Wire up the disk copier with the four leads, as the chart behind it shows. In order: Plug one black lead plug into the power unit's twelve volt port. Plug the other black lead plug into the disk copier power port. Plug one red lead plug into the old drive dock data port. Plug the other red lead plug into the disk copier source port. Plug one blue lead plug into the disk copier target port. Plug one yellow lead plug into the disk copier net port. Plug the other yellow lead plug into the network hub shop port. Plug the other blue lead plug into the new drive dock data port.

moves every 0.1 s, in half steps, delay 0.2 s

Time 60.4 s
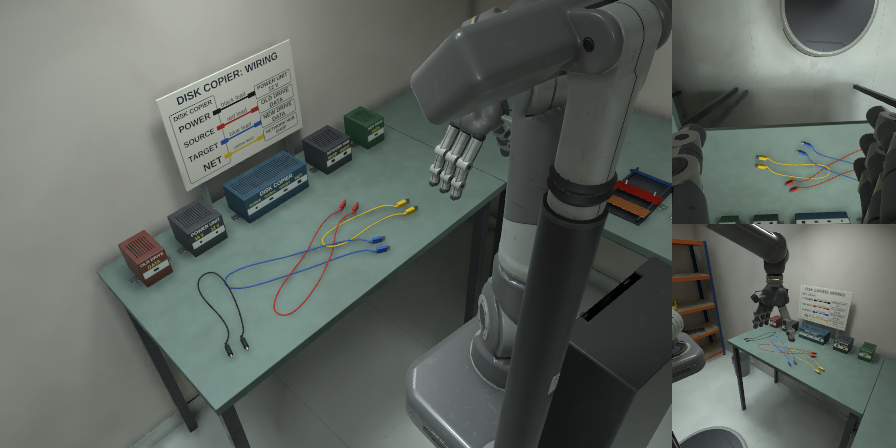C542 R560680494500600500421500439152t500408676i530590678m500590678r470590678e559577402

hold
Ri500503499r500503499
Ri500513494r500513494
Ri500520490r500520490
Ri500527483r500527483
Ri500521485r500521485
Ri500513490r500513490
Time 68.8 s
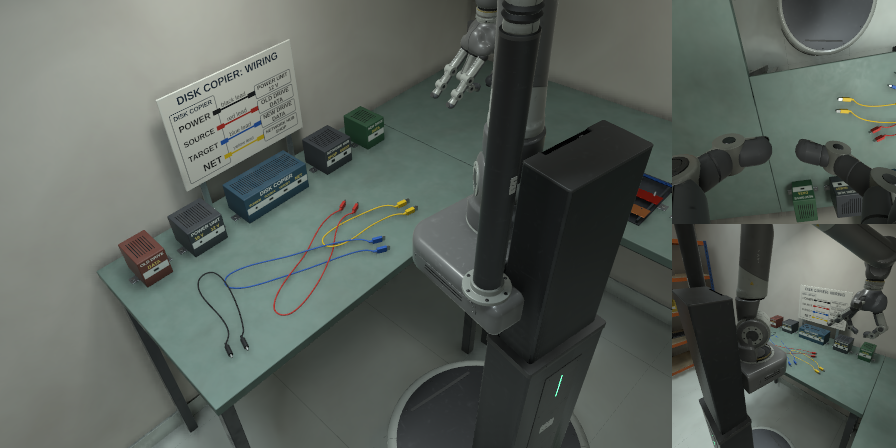C542 R575681576501600500411501454021t500476658i530625656m500521660r470625656e571577484

R414516456503544492500
R407518451501544492500
R403520448501546492500
R403522448501544492500
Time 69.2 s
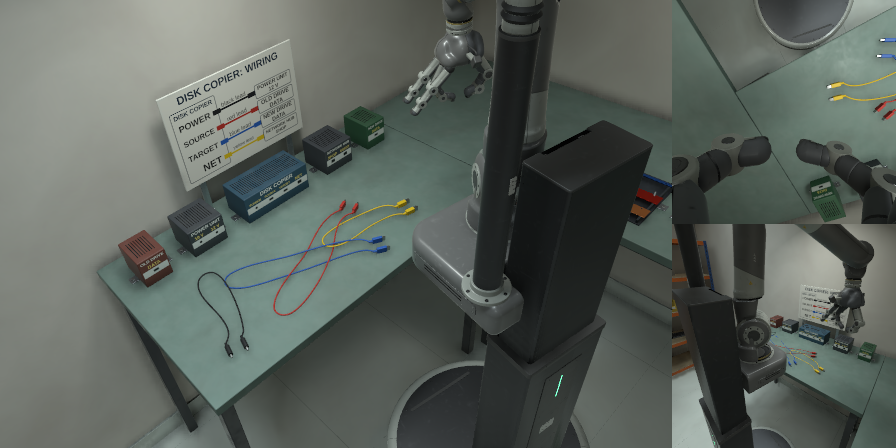C542 R557684567508600501401508486022t500476658i530625656m500521660r470625656e569577477

R404524446500544494500
R403526444500544494500
R404528442499544496500
R404528442501542496500
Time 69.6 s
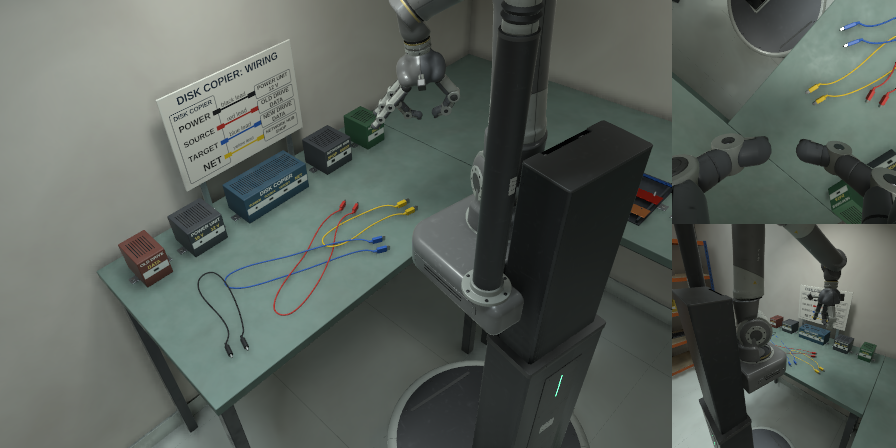C542 R536689555515599498403515520022t500476658i530625656m500521660r470625656e567577478

R404528442501542496500
R405530438501544498500
R407532437501544498500
R407532437500542500500
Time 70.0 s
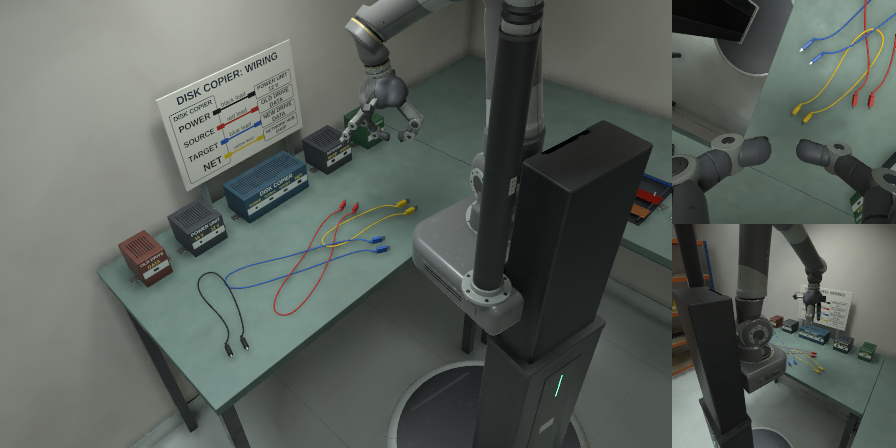C542 R515696541518598494416518551022t500476658i530625656m500521660r470625656e562577485

R408532435500542500500
R411532434502544501500
R411534434503544499500
R411534432503544499500
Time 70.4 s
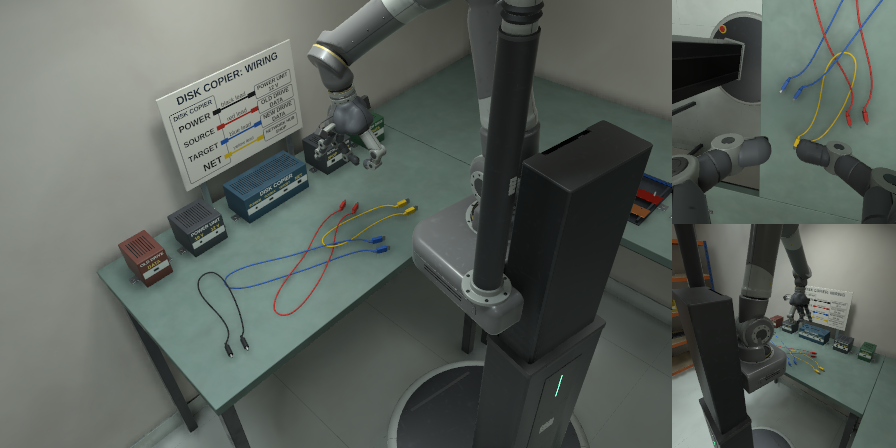C542 R495703527517598490437519575022t500476658i530625656m500521660r470625656e554580494

R412536430504544501500
R416536429504544501500e449522525
R416536429504546499500
R416536429507546498500
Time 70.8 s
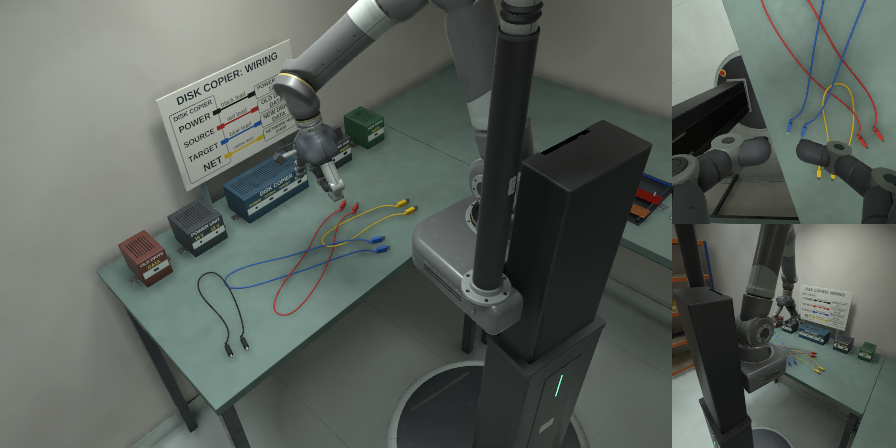C542 R475711511515598487466517592022t500476658i530625656m500521660r470625656e542585501

R418538426507546498500
R418538426507546498500
R419540426508546496500
R421542427508548496500
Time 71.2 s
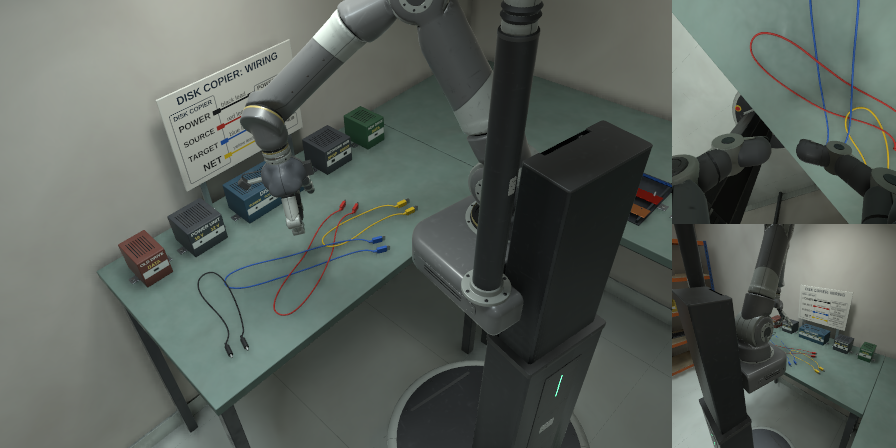C542 R457719495514598487501513599022t500476658i530625656m500521660r470625656e526592501

R423542423508548496500
R423542423506548494500
R423544423507550492500
R424546424507550492500e426562462
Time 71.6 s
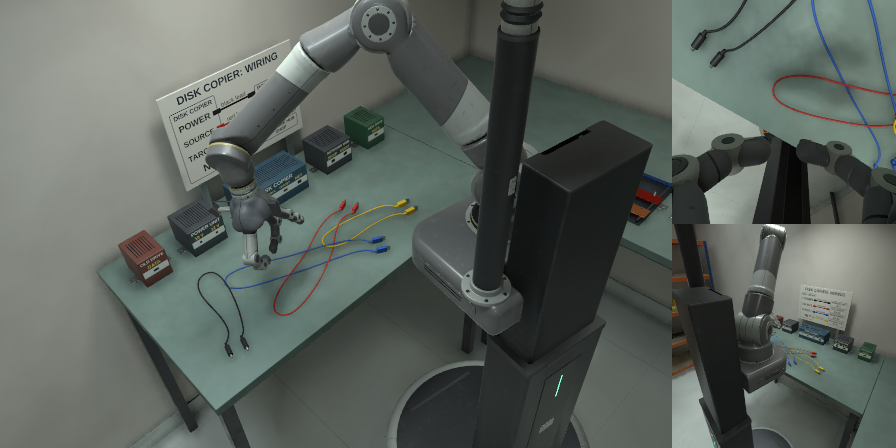C542 R440729478516598487537506593022t500476658i530625656m500521660r470625656e508602495

R426548424505552491500
R431548428503552491500
R436548432503552491500
R444548441503550492500
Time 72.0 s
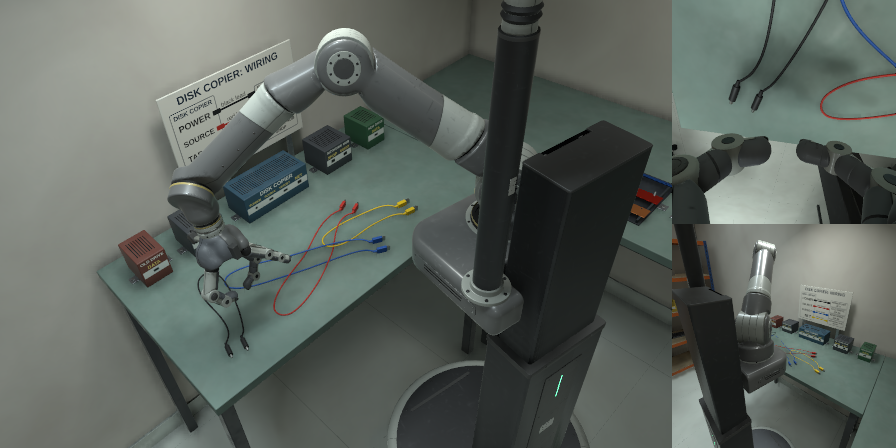C542 R424739460519597485570497571022t500476658i530625656m500521660r470625656e492618486

R458546454501542496500
R472540470501530498500
R486524487500516500500
hold
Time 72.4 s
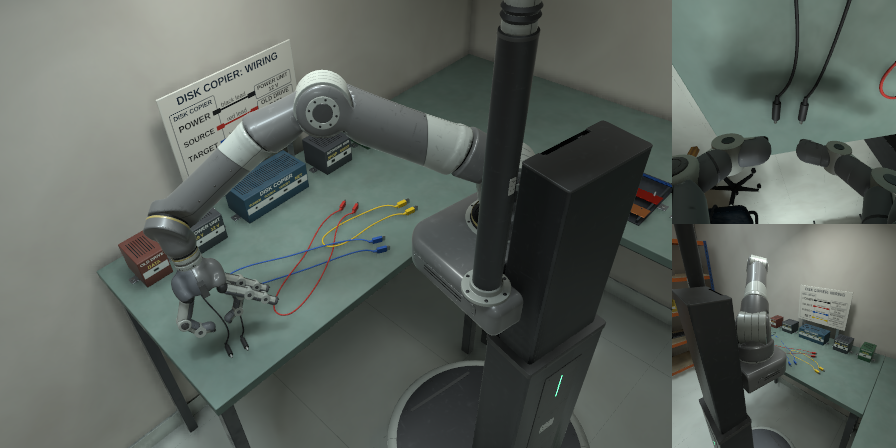C542 R415749449520596481588491546022t500476658i530625656m500521660r470625657e484630478

hold
hold
R502522501499498502500
R503544499499496502500
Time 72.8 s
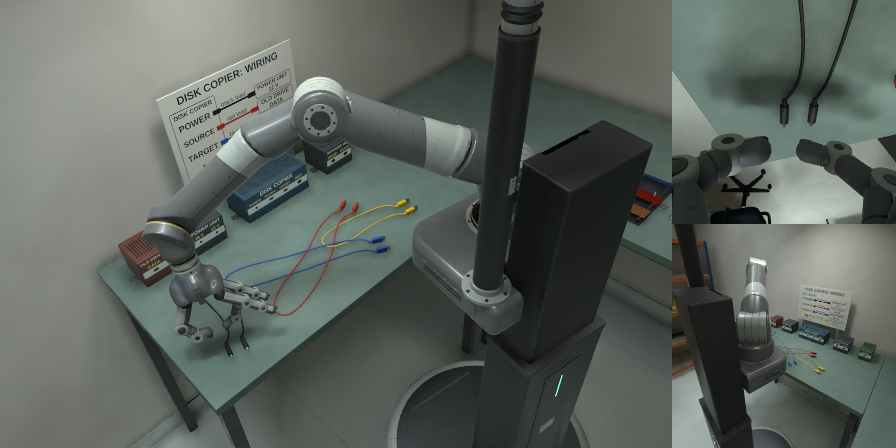C542 R414750449519596480589492544022t500476658i530625656m500521660r470625657e483631478

R504552499
R503548499499496502500
R503540499
R497528497
